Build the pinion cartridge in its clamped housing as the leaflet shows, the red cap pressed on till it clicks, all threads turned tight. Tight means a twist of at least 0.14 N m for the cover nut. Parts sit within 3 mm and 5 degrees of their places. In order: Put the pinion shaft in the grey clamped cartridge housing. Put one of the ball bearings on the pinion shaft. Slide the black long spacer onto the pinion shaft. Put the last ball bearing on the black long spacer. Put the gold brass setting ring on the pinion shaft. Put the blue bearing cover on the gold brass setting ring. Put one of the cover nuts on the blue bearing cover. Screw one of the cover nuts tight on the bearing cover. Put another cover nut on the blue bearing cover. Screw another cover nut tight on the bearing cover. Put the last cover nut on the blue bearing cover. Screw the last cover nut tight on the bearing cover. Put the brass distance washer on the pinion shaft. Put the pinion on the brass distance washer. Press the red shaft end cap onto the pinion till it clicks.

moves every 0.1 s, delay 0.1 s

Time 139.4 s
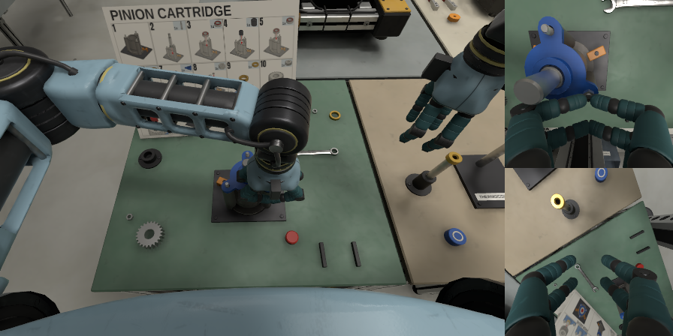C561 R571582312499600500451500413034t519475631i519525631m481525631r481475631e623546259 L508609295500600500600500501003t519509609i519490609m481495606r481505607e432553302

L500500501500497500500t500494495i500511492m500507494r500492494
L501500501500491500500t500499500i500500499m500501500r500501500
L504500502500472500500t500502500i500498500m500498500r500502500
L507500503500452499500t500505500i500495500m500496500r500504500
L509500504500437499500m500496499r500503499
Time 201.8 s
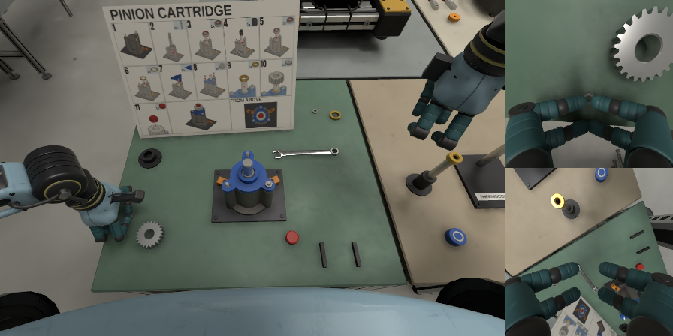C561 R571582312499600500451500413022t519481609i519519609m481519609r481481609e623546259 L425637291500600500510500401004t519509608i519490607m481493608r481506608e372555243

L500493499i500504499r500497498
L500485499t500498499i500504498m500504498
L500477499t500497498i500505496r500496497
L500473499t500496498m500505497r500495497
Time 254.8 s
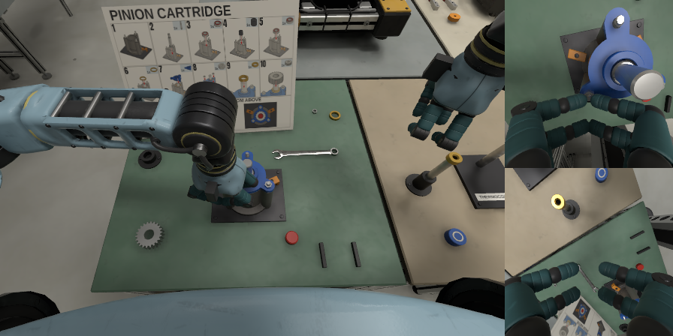C561 R571582312499600500451500413022t519481609i519519609m481519609r481481609e623546259 L486610294500600500597500476003t519509609i519490609m481494608r481506607e409559294

L491500505500564500500t500494496i500509494r500495496
L492500506500561500500m500506496r500494496
L495500505500544500500t500493495i500510493m500507495e494494498
L497500502500524500500r500493495e497496499
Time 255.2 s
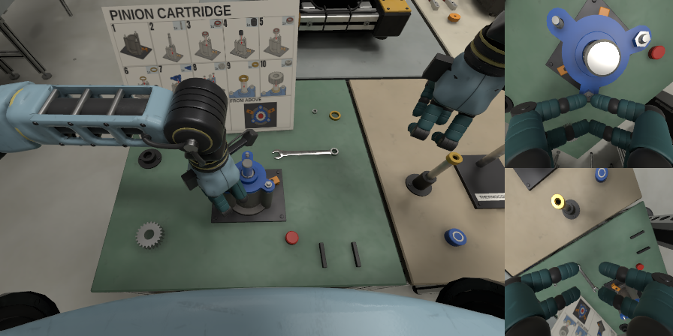C561 R571582312499600500451500413022t519481609i519519609m481519609r481481609e623546259 L483610296500600500558500418003t519509609i519490609m481494608r481506607e407558293

L498500500500509500500i500511492m500507494
hold
Lt500492494i500512491m500508493r500492494
hold
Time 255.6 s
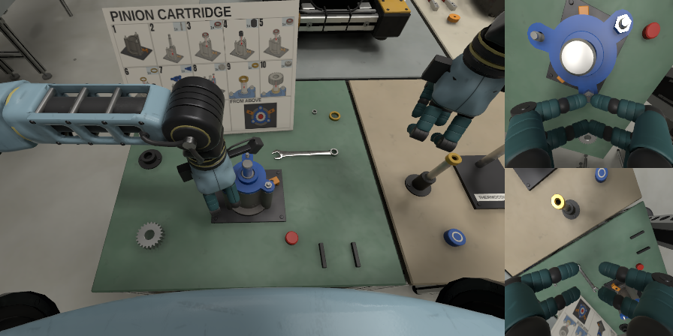C561 R571582312499600500451500413022t519481609i519519609m481519609r481481609e623546258 L482611297500600500539500408003t519509609i519490609m481495607r481506607e406557292

L499500499500499500500t500495497i500507496m500505497r500495497
L499500498500497500500t500501500i500500501m500500501r500501500
L501500497500485500500t500502500i500498500m500498500r500502500
L503500494500465500500t500505500i500495500m500496500r500504500
L505500492500448500500m500496499r500504499
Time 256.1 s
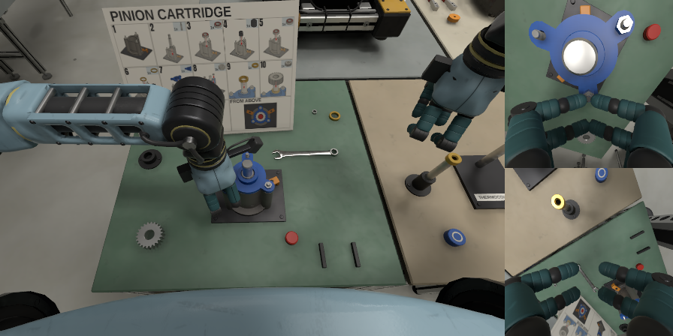C561 R571582312499600500451500413022t519481609i519519609m481519609r481481609e623546258 L483611297500600500544500410004t519510609i519490610m481494608r481507608e406557293

L507500492500438500500m500496500r500504500
L508500494500434500500i500499500m500496501r500504501
L509500495500433500500m500496501
L508500497500444500500e508504504
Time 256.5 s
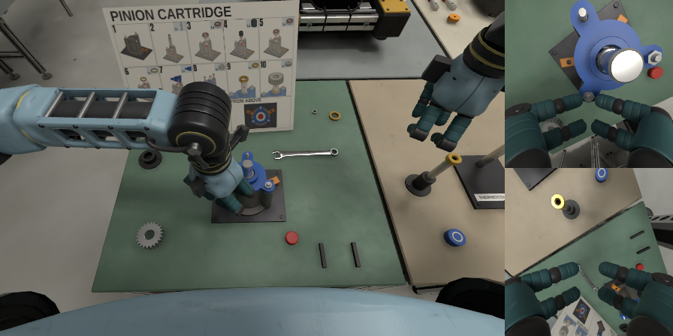C561 R571582312499600500451500413022t519481609i519519609m481519609r481481609e623546258 L485611295500600500589500454013t519514609i519485610m481489608r481511608e408559293

L505500498500465500500r500502501e505500503
hold
hold
hold
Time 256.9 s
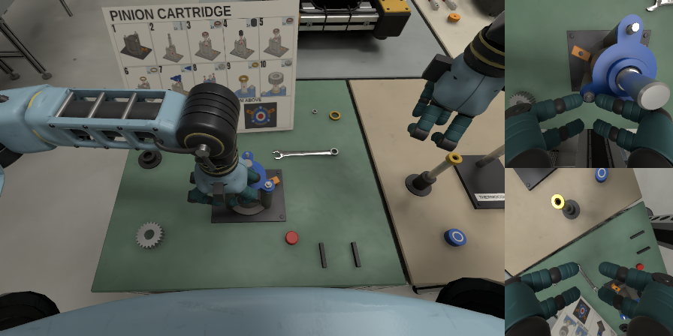C561 R571582312499600500451500413022t519481609i519519609m481519609r481481609e623546258 L487611294500600500600500500013t519514609i519485610m481486609r481513608e411560294

hold
Lt500495499i500505499m500505500r500495500
Lt500495499
L499500498t500495500i500505500
Lt500495500i500505500m500505500r500495500
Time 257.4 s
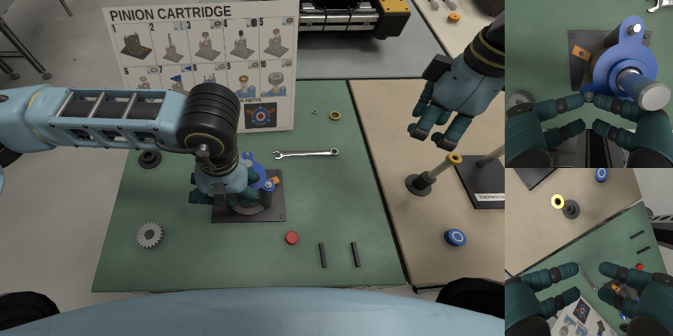C561 R571582312499600500451500413022t519481609i519519609m481519609r481481609e623546258 L487611294500600500600500502006t519511609i519488609m481489609r481511609e411560294

Lt500501500i500499500m500505500r500495500
Lt500501500i500499500r500495500
Lt500495497i500507495m500505496r500495496
Lt500495497
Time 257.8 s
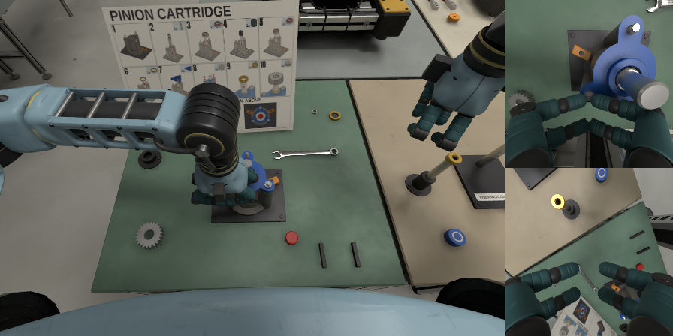C561 R571582312499600500451500413022t519481609i519519609m481519609r481481609e623546258 L487611294500600500600500502004t519510609i519490609m481493609r481507609e411560294

Lt500496498i500505498m500503497r500498497
Li500506497m500503497r500498497
Lt500495497r500497497
Li500507496m500504497r500496497
hold
Lt500494496i500508495m500505496r500495496
hold
Lt500493496i500509494m500506496r500494496
Lt500493495i500510493m500506495r500493495
L498500499500503500500
L498500499500505500500t500492494i500511492m500507494r500492494
L498500499500508500500
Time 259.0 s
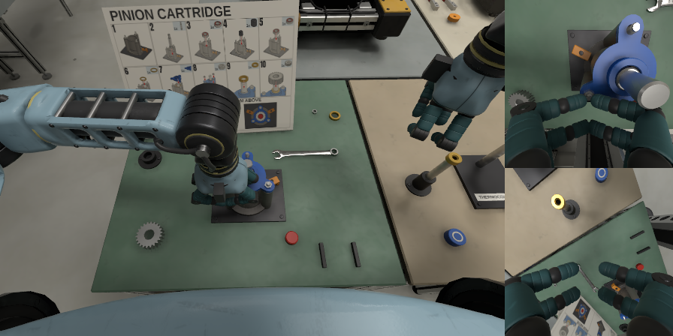C561 R571582312499600500451500413022t519481609i519519609m481519609r481481609e623546259 L487611294500600500600500501003t519510609i519490609m481495607r481506607e411560294

L497500499500509500500i500512491m500508493
L497500499500509499500t500491494i500513491m500509493r500491493
L497500499500509499500
L497501499500509500500t500491493i500514489m500510492r500490492
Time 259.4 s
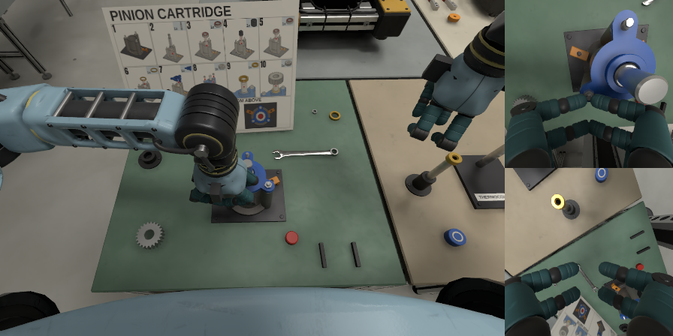C561 R571582312499600500451500413022t519481609i519519609m481519609r481481609e623546259 L486611294500600500600500492003t519509609i519490609m481495607r481506607e410559294

L497501499500509500500
L498501499500509500500t500490492i500515488m500511491r500489491
L498501499500509500500
L498501500500510500500t500489491i500516487m500511490r500488490
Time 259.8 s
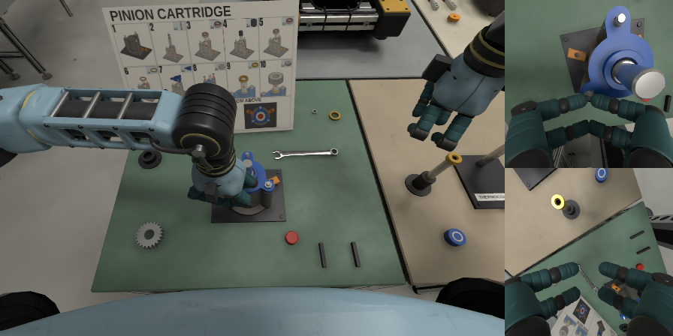C561 R571582312499600500451500413022t519481609i519519609m481519609r481481609e623546259 L486611294500600500599500483003t519509609i519490609m481495607r481505607e409559294

L498501500500510500500
L498501500500510500500i500517485m500512489r500488489
L498501500500510500500
L498501500500510500500t500488490i500518484m500513488r500487488
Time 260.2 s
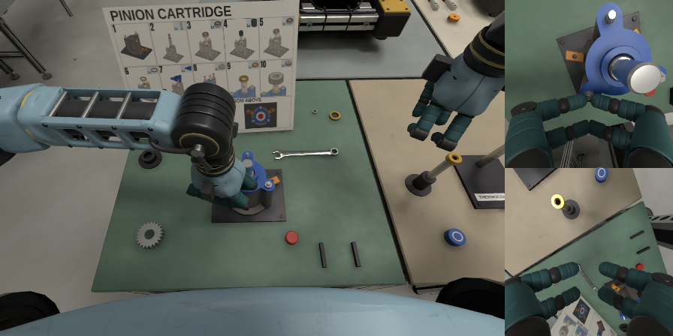C561 R571582312499600500451500413022t519481609i519519609m481519609r481481609e623546259 L486611294500600500596500473003t519509609i519490609m481495607r481505607e409559294

L498501500500510500500
L498501500500510500500
L498501500500510500500
L498501500500510500500
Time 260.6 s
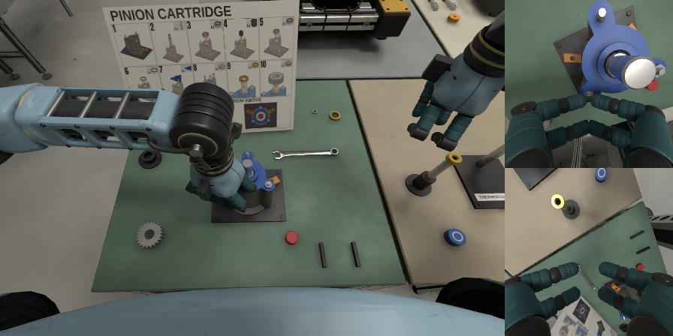C561 R571582312499600500451500413022t519481609i519519609m481519609r481481609e623546259 L485611294500600500593500463003t519509609i519490609m481495607r481505607e409559294

L498501500500510500500
L498501500500510500500
L498501500500510500500
L498501500500510500500
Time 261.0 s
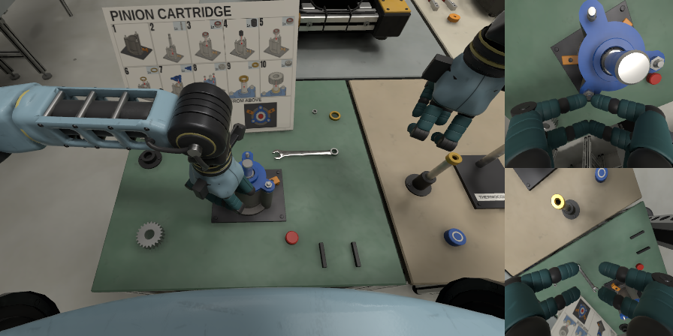C561 R571582312499600500451500413022t519481609i519519609m481519609r481481609e623546259 L485611295500600501588500452003t519510609i519490609m481495607r481505607e408558294

L498501500499509500500
L499501500499508500500
hold
hold
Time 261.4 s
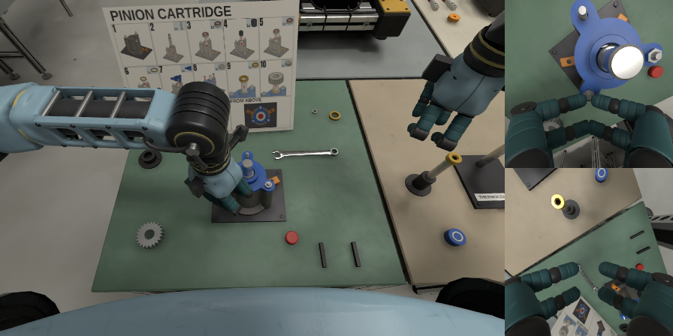C561 R571582312499600500451500413022t519481609i519519609m481519609r481481609e623546259 L484611295500600500583500444004t519510609i519490609m481495607r481505607e408558293

L500501500500502500500t500487489i500519482m500514487r500486487
hold
hold
hold
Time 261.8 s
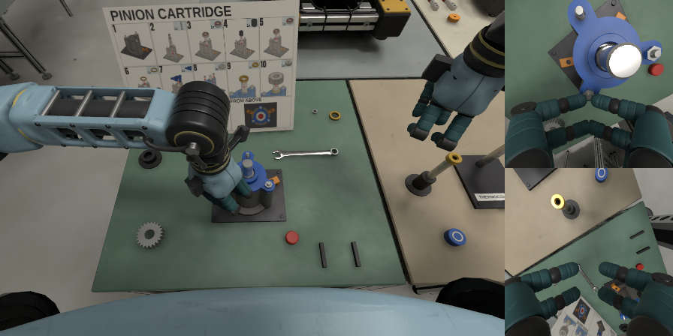C561 R571582312499600500451500413022t519481609i519519609m481519609r481481609e623546259 L484610295500600500582500442004t519510609i519490609m481495607r481505607e408558293

Lt500493495i500511492m500507494r500493494
Lt500499500i500500499m500499500r500500499
Lt500502500i500498500m500498500r500502500
Lt500505500i500495500m500496500r500504500
Lt500506500i500495500m500496499r500504499
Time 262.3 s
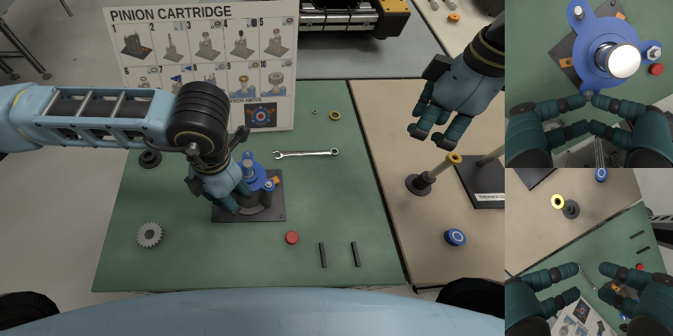C561 R571582312499600500451500413022t519481609i519519609m481519609r481481609e623546259 L484611295500600500581500442005t519510609i519489609m481493607r481507607e408558293

Lt500504500m500496500r500504500
Lt500501500i500499500m500495501r500505501
Lm500496502r500504502
hold
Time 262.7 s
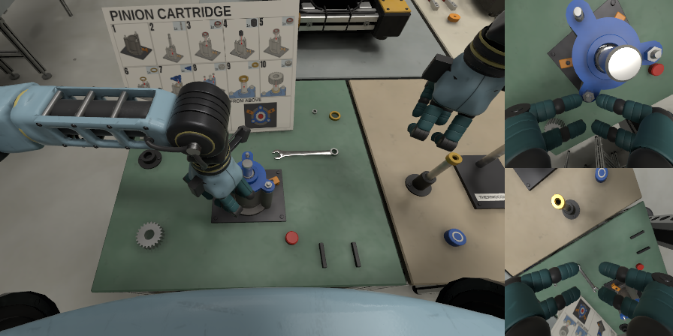C561 R571582312499600500451500413022t519481609i519519609m481519609r481481609e623546258 L484611295500600500581500442014t519515609i519485609m481488607r481512607e408558293

Lm500498501r500502501
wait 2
R497495502500499499500 L498489499
R495494507500497499500 L495479500
R489503518500493500500 L483472503
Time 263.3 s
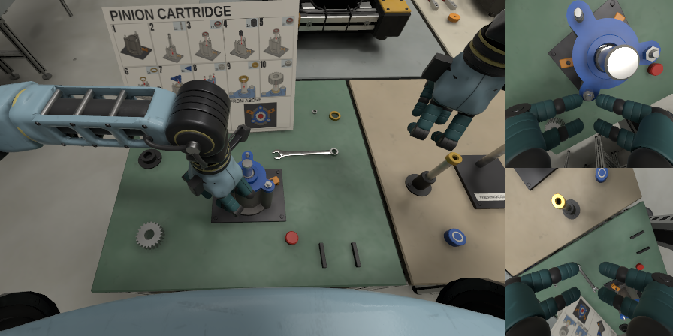C561 R571582312499600500451500413022t519481609i519519609m481519609r481481609e623546259 L484610295500600500581500442014t519515609i519485609m481486609r481514609e408558293

R484518529500489500500 L467472506
R477534541500485500500 L450473511
R472543549500483500500 L437473513
R470549554501481500500 L430473515
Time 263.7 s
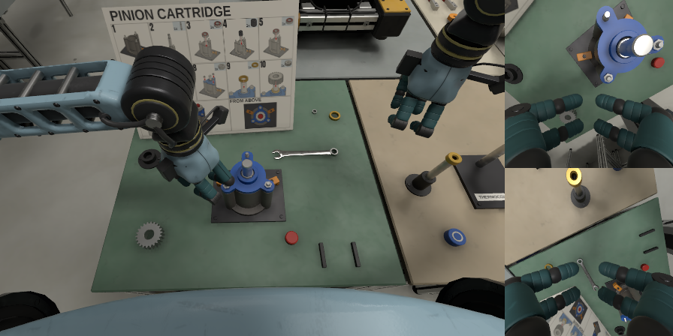C561 R565588323499600499463499407022t519481609i519519609m481519609r481481609e619547267 L473600297501600500581500442014t519515609i519485609m481486609r481514609e400554289

R469551556502480500500 L427473515
R469552556502479500500e462515543 L427473514
R470552556502479500500 L427474514
R470552556502479500500 L429474514
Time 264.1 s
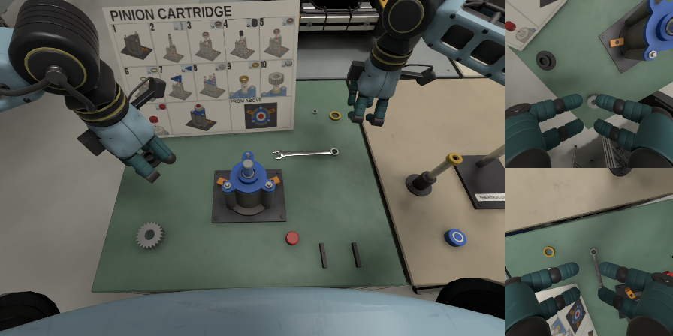C561 R556605341499600498485498401022t519481609i519519609m481519609r481481609e609552283 L450591303501600500581499442014t519515609i519485609m481486609r481514609e383550272

R470551557503479500500 L433476514
R471550555503480500500 L445480511
R473547552503481500500 L460485507
R478539542503485500500 L477491504
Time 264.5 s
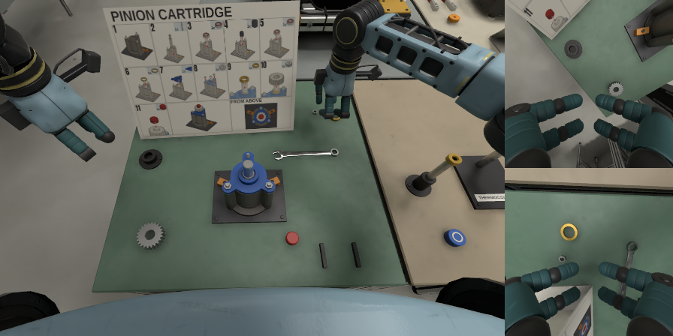C561 R546622360499600498508498400022t519481609i519519609m481519609r481481609e591558296 L430584307501600500581499442014t519515609i519485609m481486609r481514609e376547257

R484529530503488500500 L489495501
R491516517
R496508508
hold
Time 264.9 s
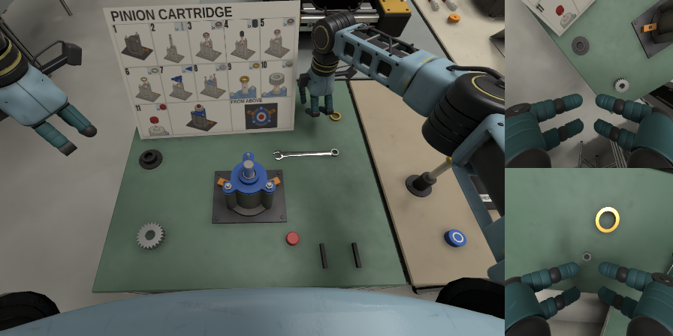C561 R541630369499600499520499402022t519481609i519519609m481519609r481481609e574563301 L426583308501600500581499442014t519515609i519485609m481486609r481514609e375547254

hold
hold
hold
hold
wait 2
